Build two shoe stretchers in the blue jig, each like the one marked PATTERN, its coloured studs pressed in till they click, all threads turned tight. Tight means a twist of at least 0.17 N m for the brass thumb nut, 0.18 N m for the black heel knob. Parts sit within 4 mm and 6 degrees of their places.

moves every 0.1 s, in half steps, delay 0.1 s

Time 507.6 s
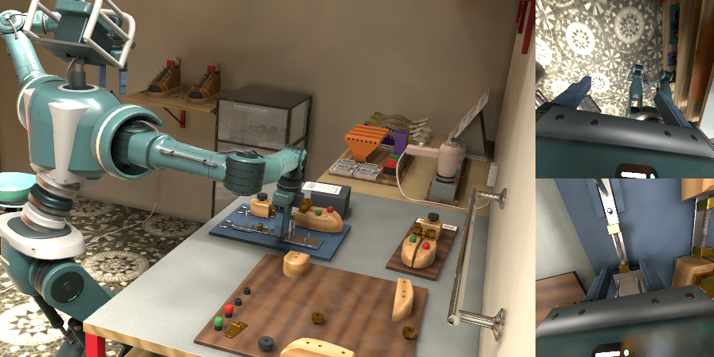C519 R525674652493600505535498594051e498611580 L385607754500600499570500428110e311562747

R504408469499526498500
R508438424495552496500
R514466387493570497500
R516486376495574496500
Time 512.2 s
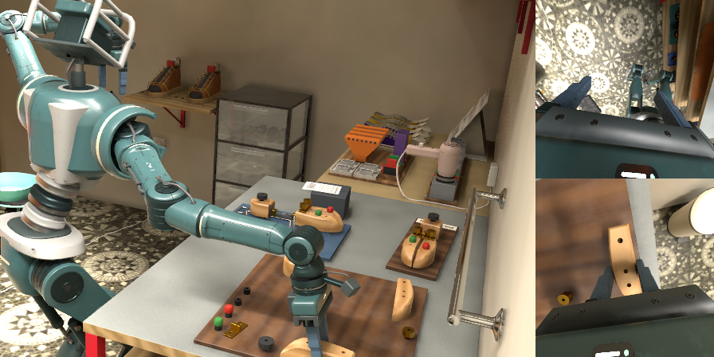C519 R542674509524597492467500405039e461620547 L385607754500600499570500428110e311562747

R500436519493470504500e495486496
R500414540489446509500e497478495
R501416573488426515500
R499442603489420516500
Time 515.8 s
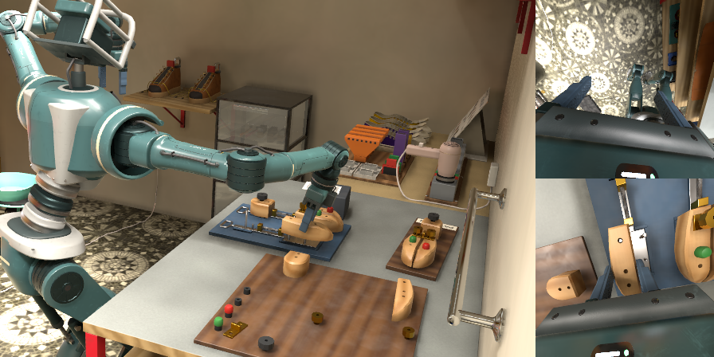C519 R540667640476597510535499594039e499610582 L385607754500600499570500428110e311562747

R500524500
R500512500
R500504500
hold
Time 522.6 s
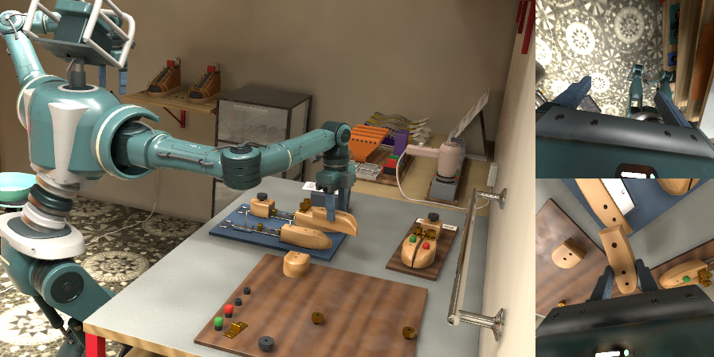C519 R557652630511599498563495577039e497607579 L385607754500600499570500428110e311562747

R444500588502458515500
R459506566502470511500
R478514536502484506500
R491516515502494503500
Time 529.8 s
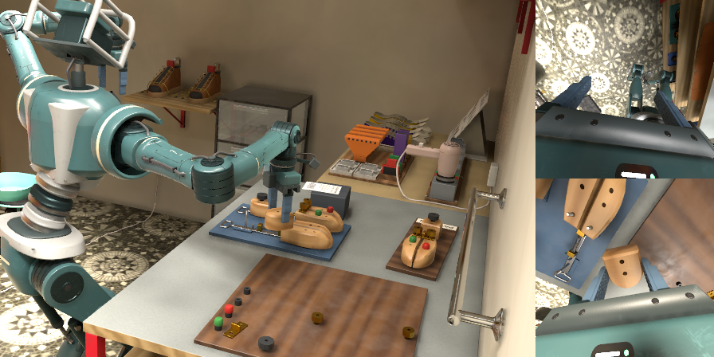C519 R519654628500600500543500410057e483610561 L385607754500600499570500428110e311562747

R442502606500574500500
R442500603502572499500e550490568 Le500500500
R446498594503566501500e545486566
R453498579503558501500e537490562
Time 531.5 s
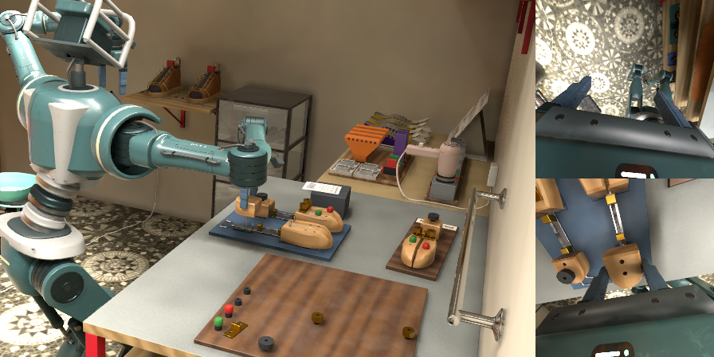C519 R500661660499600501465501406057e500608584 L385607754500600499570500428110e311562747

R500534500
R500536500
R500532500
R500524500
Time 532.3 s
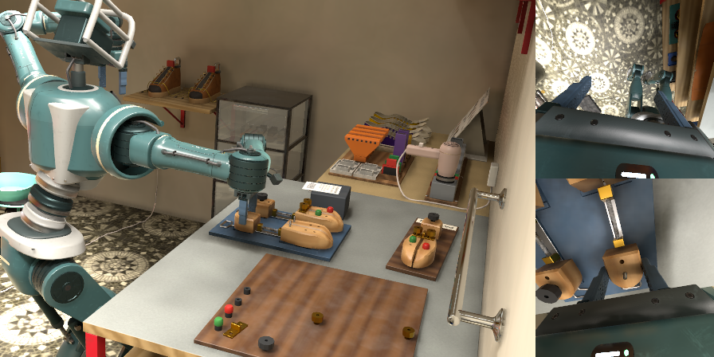C519 R500672660498600502465501406057e500611584 L385607754500600499570500428110e311562747

R500502500500500500507
hold
hold
R500486500
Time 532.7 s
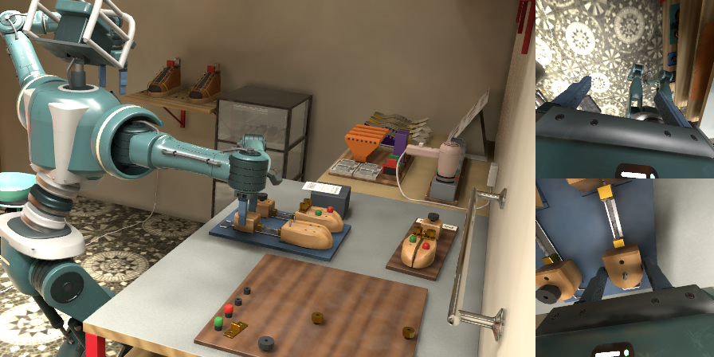C519 R500672660498600501465501406064e500611584 L385607754500600499570500428110e311562747

R500462500
R500442478501502502500
R501434442
R502444406502504503500
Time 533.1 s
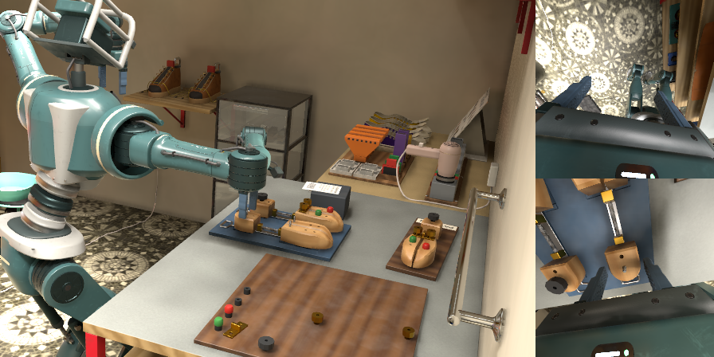C519 R500665659498600502465501406064e499610582 L385607755500600499570500428110e311562747

R501466383500506504500
R502488373500506504500
R502496369500504504500
R502500366502504506500e387516415
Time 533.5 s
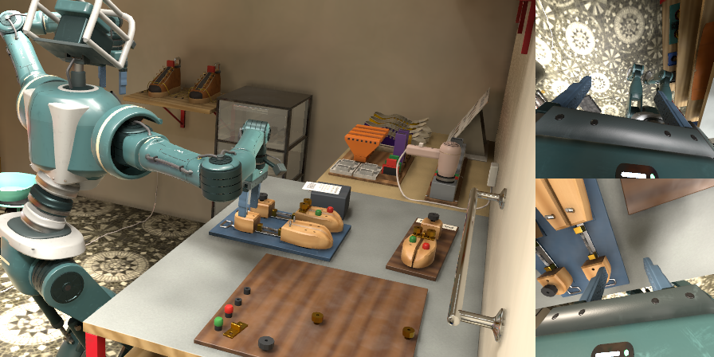C519 R501657636496600503461501408064e484610561 L385607754500600499570500428110e311562747

R502500369502504506500e391520432
R502500369500506504500e392520445
R502500366500506504500
R502502369500504504500e407490469
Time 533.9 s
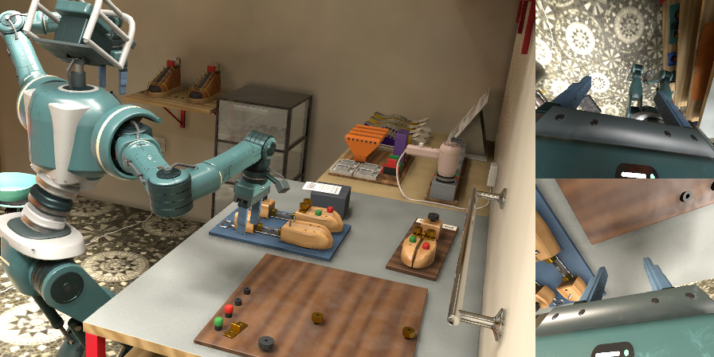C519 R502657607493600505458502409064e460613546 L385607754500600499570500428110e311562747

R503502367500504504500e416470475
R503498367499506503500e429462486 Le499502498
R503498370499506503500
R502500369500504504500
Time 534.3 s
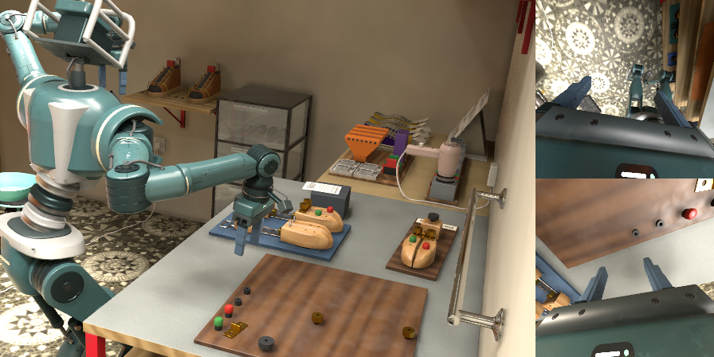C519 R502657579490599507455501411064e441609541 L385608754500600499570500428110e311562747

R503502370500504504500
R503506370500504504500e488476500
R502516373500504504500
R503532389499504503500
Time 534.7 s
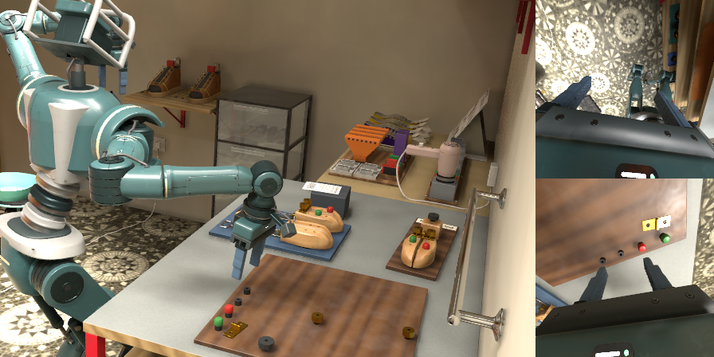C519 R503657551487599509452501413064e435605540 L385607754500600499570500428110e311562747

R503552415499504503500
R502558447
R503554475498502501500
R502534492
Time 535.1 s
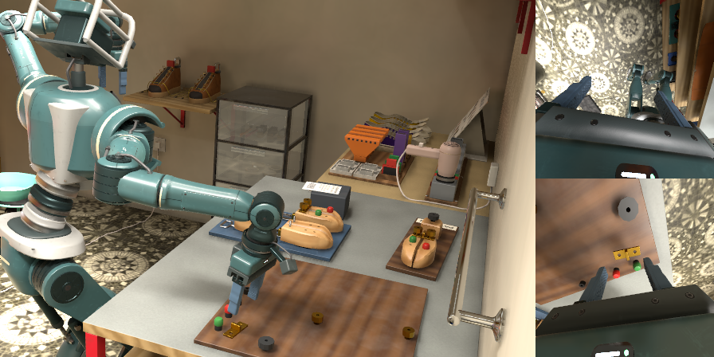C519 R503667532485598510449501414064e437606540 L385607754500600499570500428110e311562747

R502516499
hold
hold
hold
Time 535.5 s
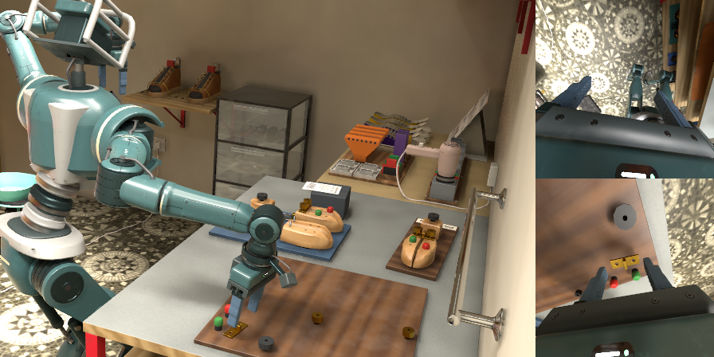C519 R503671531485598509448500414064e438607540 L385607754500600499570500428110e311562747

R503518501500500500460
R503536501500500500460e504520500
R503542501500500500460
R501534502500500500465
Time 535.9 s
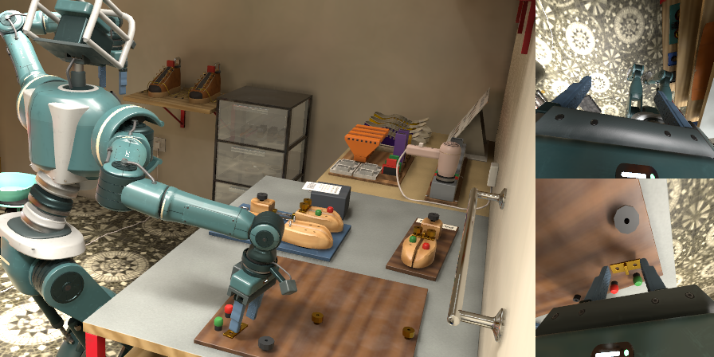C519 R504676531485598509448500414048e439609540 L385607754500600499570500428110e311562747

R498518501
R500506500
hold
hold
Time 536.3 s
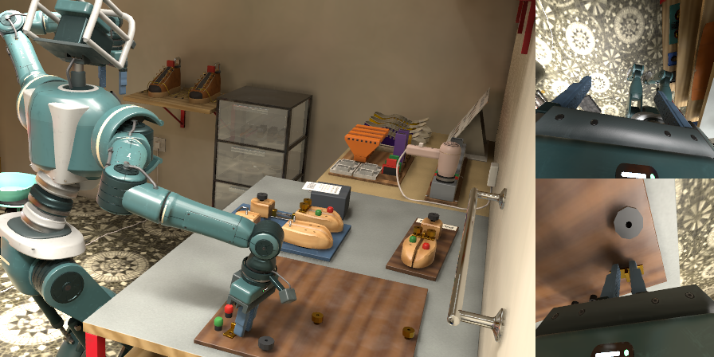C519 R504679531485598509448500414017e439611540 L385607754500600499570500428110e311562747

R500500500500500500483
hold
hold
hold
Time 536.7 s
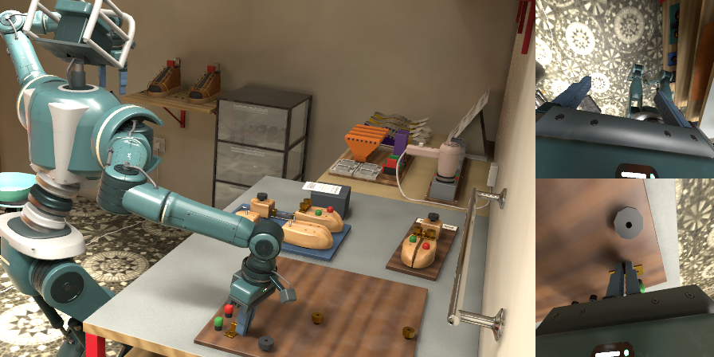C519 R504679531485598509448500414005e439611540 L385607754500600499570500428110e311562747

R500496500
R500476500
R500452504
R505428523500498500500
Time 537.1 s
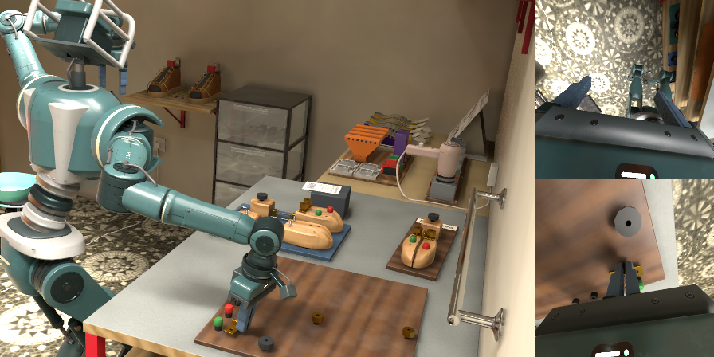C519 R504676531485598509448500414005e439610540 L385607754500600499570500428110e311562747

R513416546500496500500e498476501
R522428576500494500500e511484502
R529450598500494500500e524490504
R531474613501494502500e537500505
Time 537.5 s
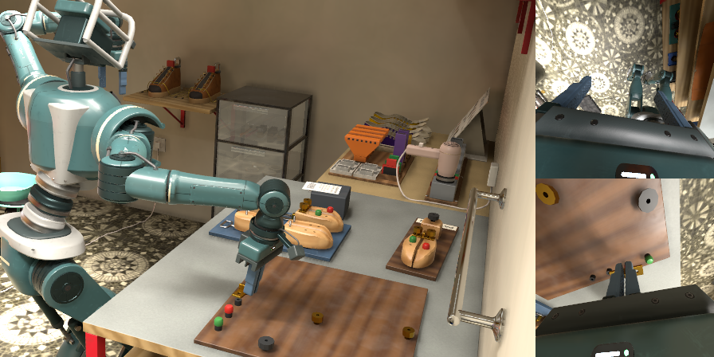C519 R507661543485599508451500413005e439605541 L385608754500600499570500428110e311562747

R532490617503496501500
R533498619502496499500
R533502619500496500500
R533500619500494500500e568508521
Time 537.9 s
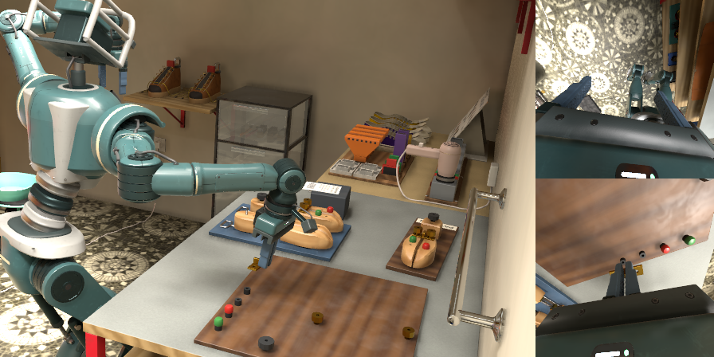C519 R514658568485599508454500411005e448604542 L385607754500600499570500428110e311562747

R533500619503494501500e574514527
R532500617503496501500e578514533
R534500616502496499500
R532502617500494500500
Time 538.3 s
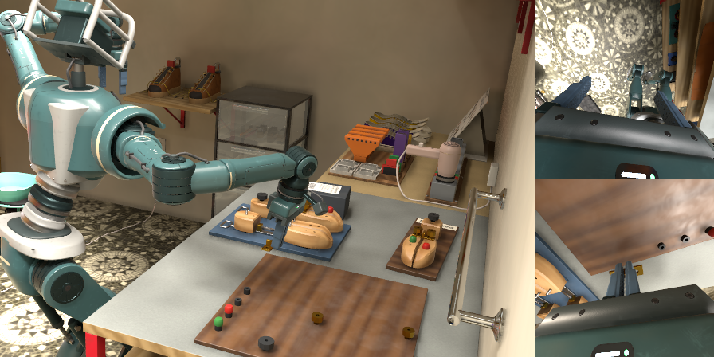C519 R521658594484598508458500409005e464606548 L385607754500600499570500428110e311562747

R533500619500494500500
R533500619502496499500
R532500617502496499500
R532500617500494500500
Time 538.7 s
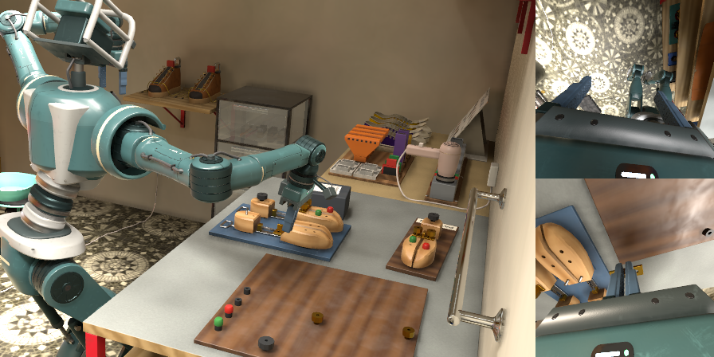C519 R527658619483598507461500408005e482609560 L385607754500600499570500428110e311562747

R531502613
R527502599502496499500
R521502581502496499500e541504564
R513508551e524498542
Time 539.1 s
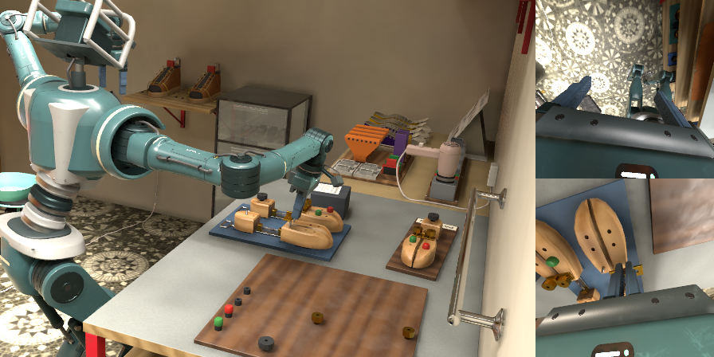C519 R533659642483598507465500406005e496612577 L385607754500600499570500428110e311562747

R508516523
R504512507
R501504502
hold
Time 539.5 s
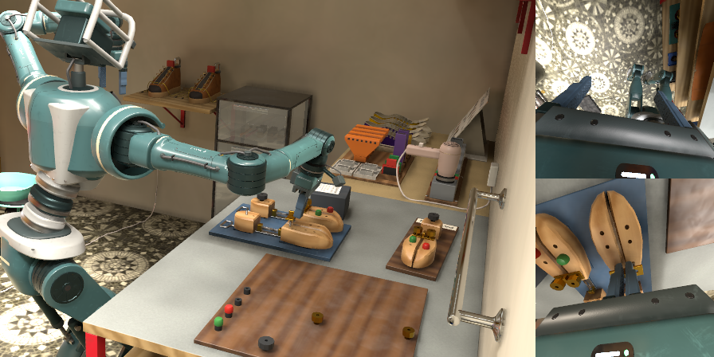C519 R535661647483598507465500406005e499612583 L385607754500600499570500428110e311562747

hold
R501504502
R502506503
R501510502
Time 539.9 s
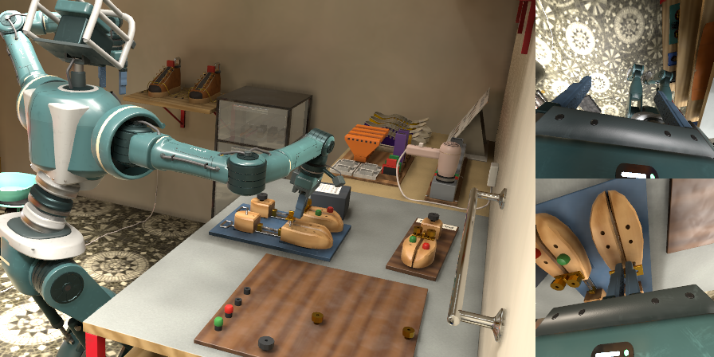C519 R535661647483598507465500406005e500612583 L385607754500600499570500428110e311562747

R500514500
R500520500
R500522500
R500518500
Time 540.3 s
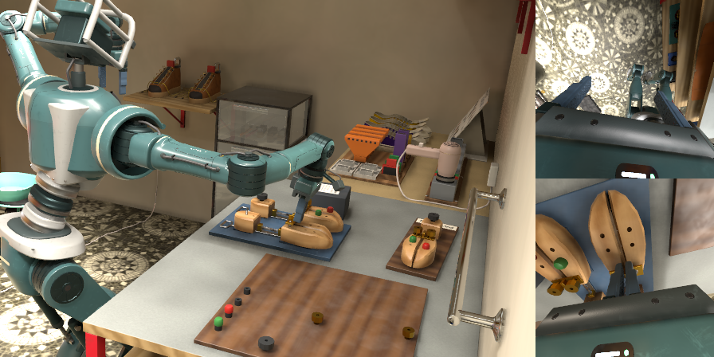C519 R535665648483598507465500406005e500613583 L385607754500600499570500428110e311562747

R500510500
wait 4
R500502500
R499502498
hold
hold
hold
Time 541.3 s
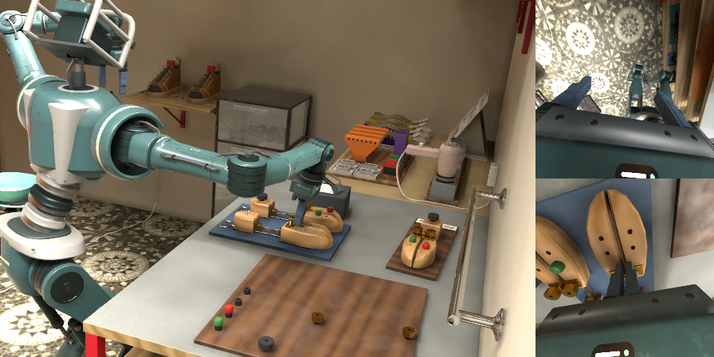C519 R535667648483598507465501406005e500613583 L385607754500600499570500428110e311562747

R500502500500500500510
R500502500500500500507
hold
hold
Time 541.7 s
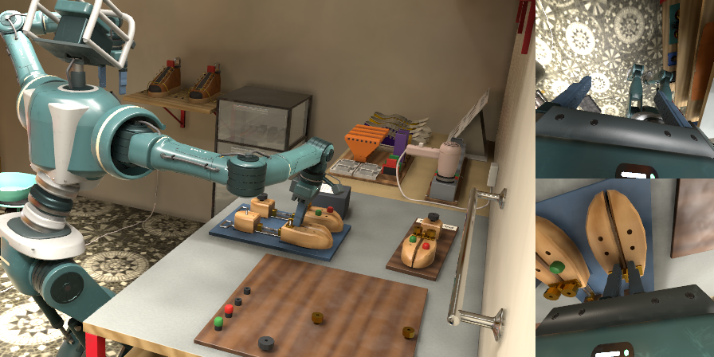C519 R535667648483598507465501406012e499613583 L385607754500600499570500428110e311562747

R500488500
R500464500
R513454475498500494500
R536464430495500484500
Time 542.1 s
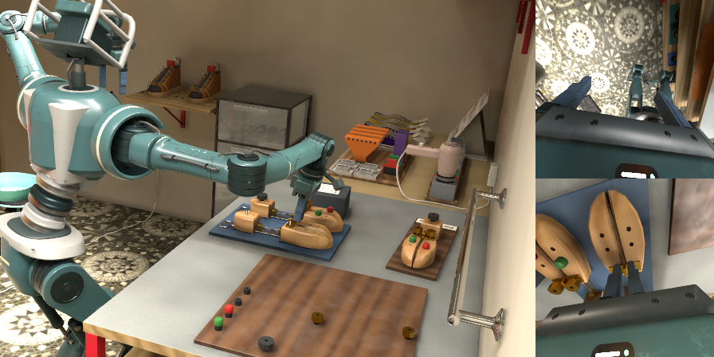C519 R535662647484598507465501406012e500613583 L385607754500600499570500428110e311562747

R553480393492500477500
R560490381491498475500
R560496379491498475500
R562498378490500473500
